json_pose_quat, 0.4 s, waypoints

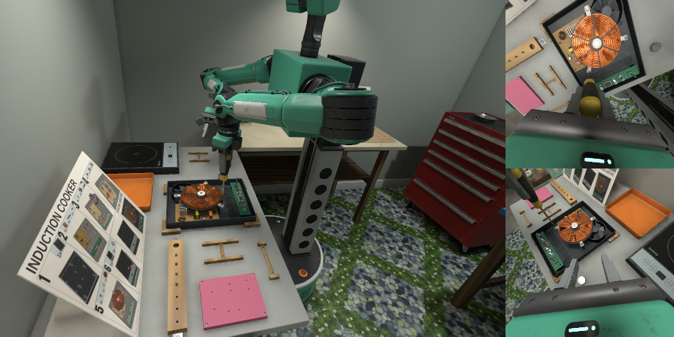R 427 16 198, 34 61 -71, 87 -49 0, 45. L 410 287 215, -1 -1 -100, -60 -80 1, 29. Base. Camera 561 1035 661, -27 -82 -50, -96 24 12
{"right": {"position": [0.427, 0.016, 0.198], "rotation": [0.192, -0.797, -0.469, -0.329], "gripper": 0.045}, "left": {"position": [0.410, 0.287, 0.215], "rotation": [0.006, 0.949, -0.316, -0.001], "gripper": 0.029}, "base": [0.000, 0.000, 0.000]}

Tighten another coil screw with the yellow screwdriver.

{"left": {"position": [0.410, 0.286, 0.215], "rotation": [0.008, 0.987, 0.163, 0.000], "gripper": 0.000}}
